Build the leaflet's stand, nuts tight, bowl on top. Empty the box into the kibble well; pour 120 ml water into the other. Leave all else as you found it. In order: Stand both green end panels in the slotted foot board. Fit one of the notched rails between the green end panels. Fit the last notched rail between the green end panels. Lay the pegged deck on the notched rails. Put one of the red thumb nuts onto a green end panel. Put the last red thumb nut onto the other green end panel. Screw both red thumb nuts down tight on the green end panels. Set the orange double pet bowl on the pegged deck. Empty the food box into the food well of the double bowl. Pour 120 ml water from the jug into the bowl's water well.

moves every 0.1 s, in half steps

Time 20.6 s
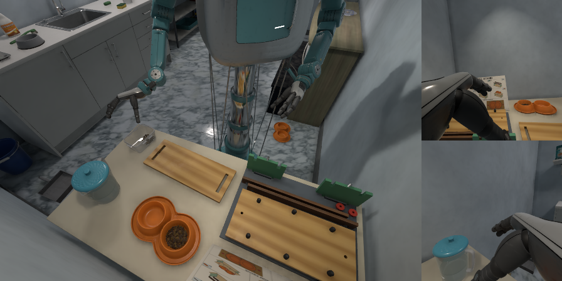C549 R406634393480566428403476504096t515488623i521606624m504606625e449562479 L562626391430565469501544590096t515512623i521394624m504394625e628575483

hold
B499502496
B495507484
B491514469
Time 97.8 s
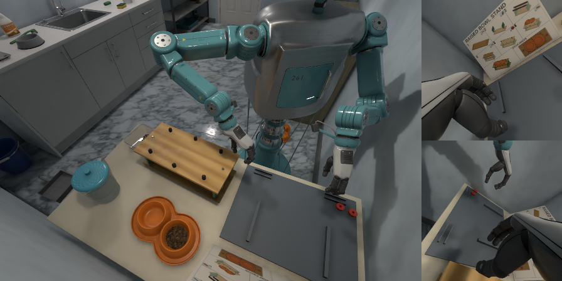C549 R525650354501600499571498429044t515518625i521576625m504577625e458578418 L594649325500600499512501599044t515483624i521424626m504423625e653626391

hold
hold
hold
hold
Le487512509
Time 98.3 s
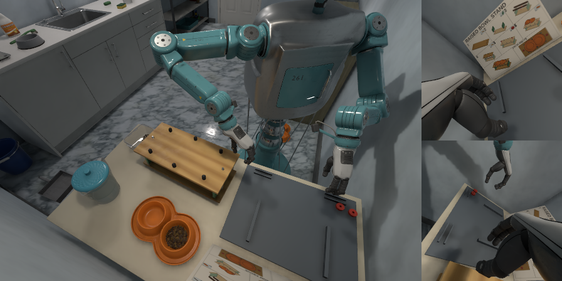C549 R525650354501600499571498429044t515518625i521576625m504577625e458578418 L594649325500600499512501599044t515483624i521424626m504423625e652626390

Le466528523
Le451534533
Le443532535
L500500500e439526538
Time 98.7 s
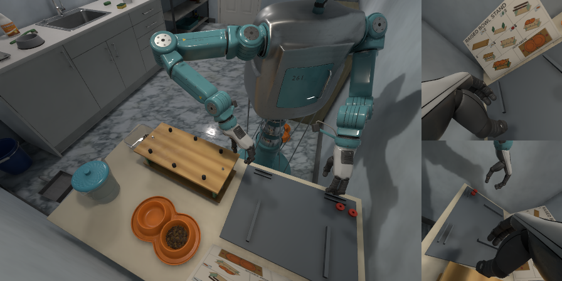C549 R525650354501600499571498429044t515518625i521576625m504577625e458578418 L594649325500600499512501599044t515483624i521424626m504423625e643632396

Le437520536
Le456512526
hold
hold
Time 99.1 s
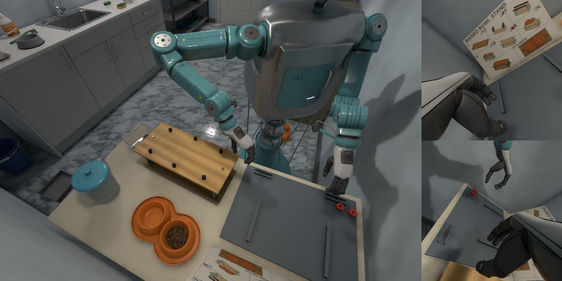C549 R525650354501600499571498429044t515518625i521576625m504577625e458578418 L594649325500600499512501599044t515483624i521424626m504423625e634635402

R531498493500504500500 L522500494500502500500e526500494
R563494484500508500500 L545500488500506500500e553500485
R588492478500512500500 L563500482500508500500e574496479
R598492477500514502500 L571498481500508500500e584490478
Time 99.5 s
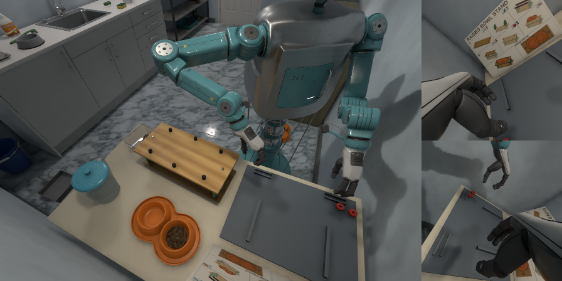C549 R536649352501600499567499426044t515518625i521576625m504577625e460583408 L602649322500600499515501599044t515483624i521424626m504423625e644635399

R602492476500514500500 L573496481500508500500e588484480
R602492476500514500500 L573500481502510500500e589480484
R602494474502514500500 L575514481502510500500e593476489
R598500477502512500500 L576532479500508502500e592476499
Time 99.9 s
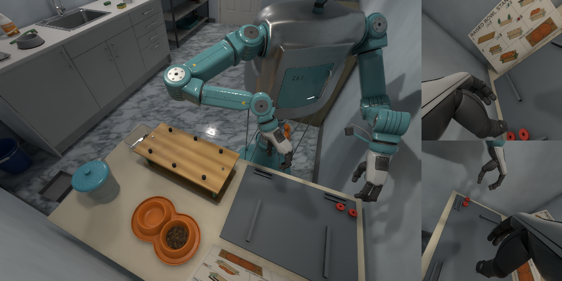C549 R558647347500600500559500419044t515518625i521576625m504577625e473594386 L618650318501600499522500597044t515483624i521424626m504423625e663631396

R577510483500510500500 L566558480500506502500e565492512
R551520489500506500500 L553580483e534510521
R524526496500504500500 L535594489500502500500
R508526499 L523594492
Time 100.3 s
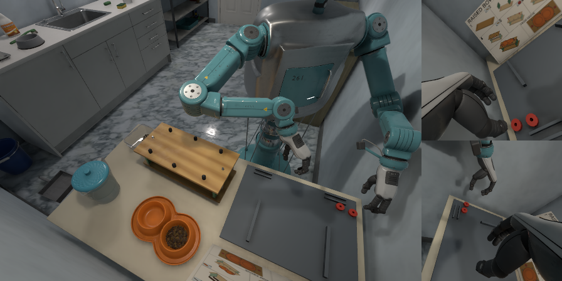C549 R570651344500600500554500416044t515518625i521577625m504577625e484600376 L630666315500600500525500597044t515483624i521424626m504423625e673631399

R500524500 L516580495
R500518500 L510562495
R498510500 L506534497
L502512500
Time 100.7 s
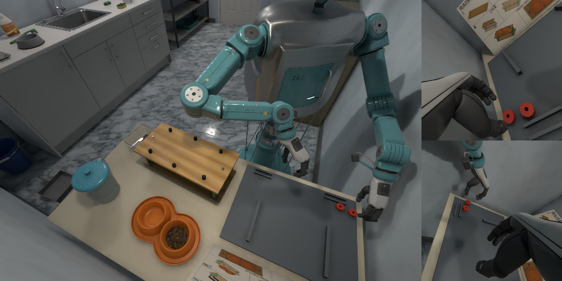C549 R570655344500600500554500416044t515518625i521577625m504577625e484602376 L632679314500600500525500597044t515483624i521424626m504423625e671634402

L500500500
hold
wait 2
L498498498
hold
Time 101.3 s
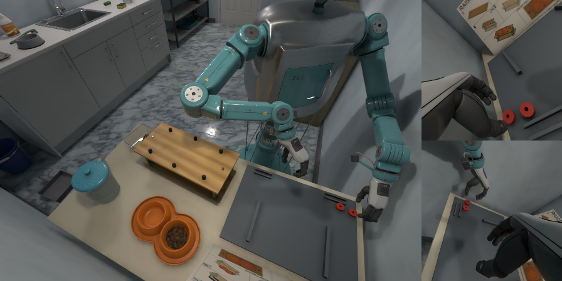C549 R570655344500600500554500416044t515518625i521577625m504577625e484602376 L632679313500600499525500597044t515483624i521424626m504423625e671634402

hold
hold
L500518500t500499500i500501500m500501500
L500536502502500500500
L500544502
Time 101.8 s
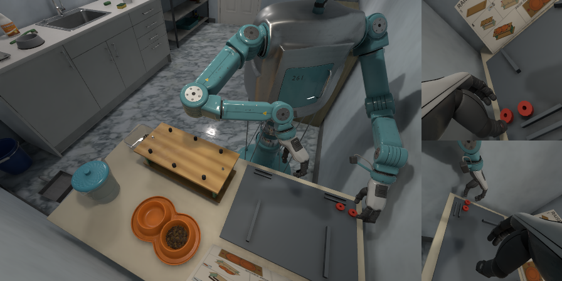C549 R570655344500600500554500416044t515518625i521577625m504577625e484602376 L632683314500600500525500597043t515482624i521424626m504424625e670635402

L500544502
L500540502
L500532500
L500518500
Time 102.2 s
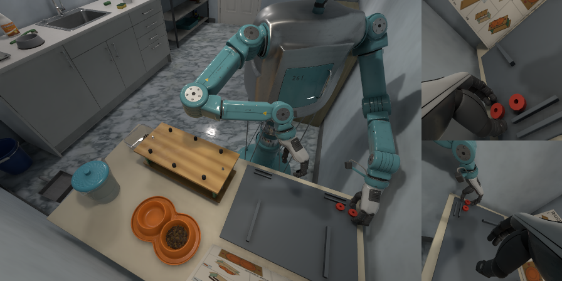C549 R570655344500600500554500416044t515518625i521577625m504577625e484602376 L632691314500600500525499597042t515482624i521425626m504424625e668636403

hold
hold
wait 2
Lt500498500i500503500m500503500
Lt500496500i500506500m500505500
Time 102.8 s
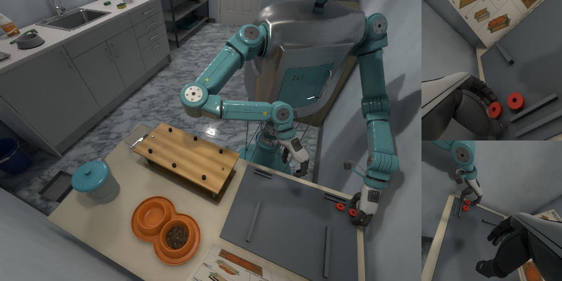C549 R570655344500600500554500416044t515518625i521577625m504577625e484602376 L632692314500600500525500597040t515481624i521426626m504426625e668636403

Lt500496500m500505500
Lt500496500i500506500m500505500
Lt500496500i500506500m500505500
Lt500496500i500506500m500505500
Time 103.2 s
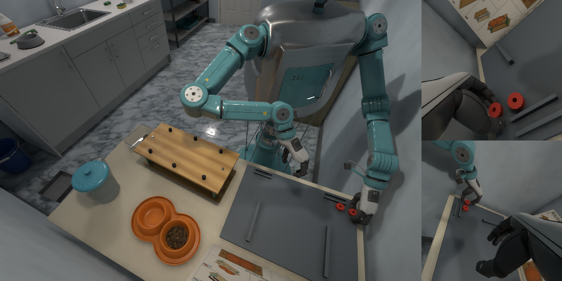C549 R570655344500600500554500416044t515518625i521577625m504577625e484602376 L632692314500600500525500597028t516476624i521434626m504432625e668636403

Lt500496500i500506500m500505500
Lt500499500i500504500m500505500
Lt500501500i500501500m500505500
Lm500505500
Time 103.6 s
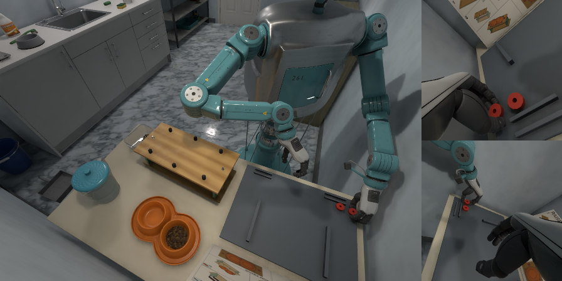C549 R570655344500600500554500416044t515518625i521577625m504577625e484602376 L632692314500600500525500597025t515477625i521436626m504438626e668636403

Lt500495499i499505499m500500499
Lt500488498i499508498m500501499
Lt500487498
Lt501489498m500502499
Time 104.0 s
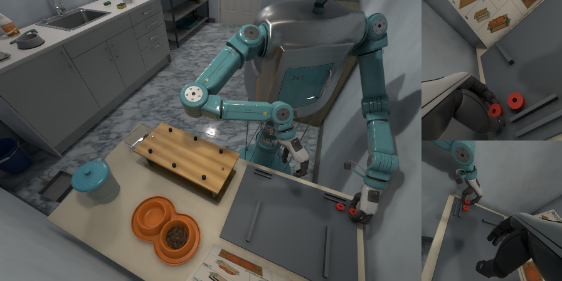C549 R570655344500600500554500416044t515518625i521577625m504577625e484602376 L632692314500600500525500597022t515475625i521438626m504437625e668636403

Li500507498m500503499
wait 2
Lt501489498i499508498
Lt501489497
Li499508497
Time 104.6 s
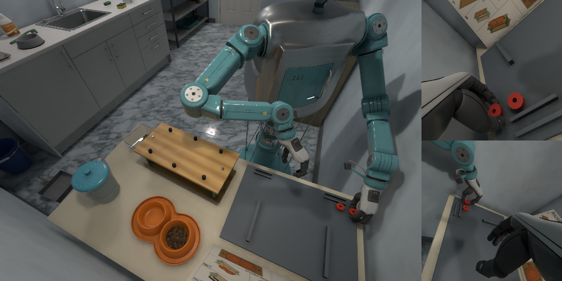C549 R570655344500600500554500416044t515518625i521577625m504577625e484602376 L632692314500600500525500597022t515474624i521438626m504437625e668636403

L500502500t501488497
Lm500504498
hold
Li500509497
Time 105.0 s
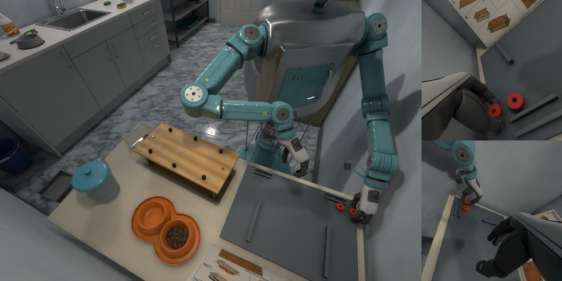C549 R570655344500600500554500416044t515518625i521577625m504577625e484602376 L632692314500600500525500597022t515475624i521438625m504438625e668636403

R502500500 L500496498t502487497
R510500495 L497472494
R517502490500498500500 L493442487500498500500
R527506487500496500500 L486420479500492500500t501486497
